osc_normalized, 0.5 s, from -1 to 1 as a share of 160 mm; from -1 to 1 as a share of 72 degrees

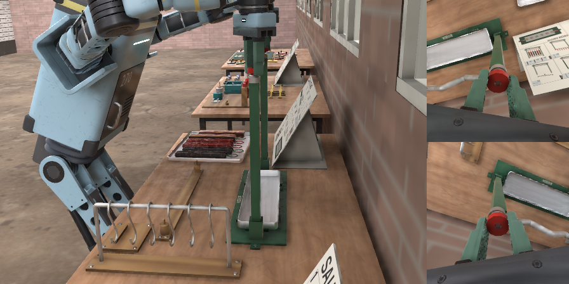R 546 -442 428, 0 0 -100, -55 83 0, 27. L 546 12 430, 0 0 -100, 50 87 0, 27. Base. Camera 617 -1490 576, -15 95 -29, 99 15 -4

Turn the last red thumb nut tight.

[0.000, 0.000, 0.000, -0.001, 0.000, -0.020, 0.24, -0.001, 0.002, -0.001, 0.001, 0.001, -0.021, 0.24, 0.000, 0.000, 0.000]
